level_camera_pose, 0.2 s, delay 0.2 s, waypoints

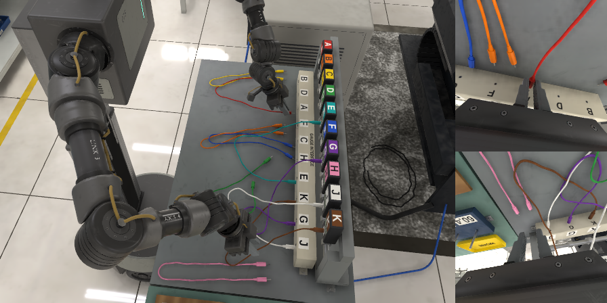R 80 1040 438, 49 87 -6, 11 0 99, 22. L 229 1132 1027, 50 86 -6, 12 0 99, 11. Base. Camera 1178, 0 81 59, 100 -1 0
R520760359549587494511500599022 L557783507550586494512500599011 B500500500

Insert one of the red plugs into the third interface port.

L562783507550587493512501599000
